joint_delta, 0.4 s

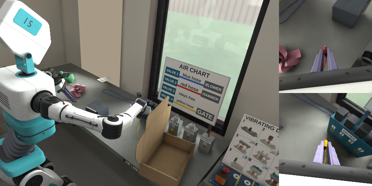R joints 83 74 -91 92 -75 42 -27, 583 -361 875, 55 39 -74, 58 -81 0, 13. L joints 25 49 -28 131 -122 81 7, 435 153 844, 40 -41 -82, -71 -70 0, 13. Torso joints 296. Base. Camera -375 -1052 1669, 71 52 -47, 62 -78 8

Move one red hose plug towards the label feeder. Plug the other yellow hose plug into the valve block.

R512508474525314453779487 L501362397500301494592487 B500500500
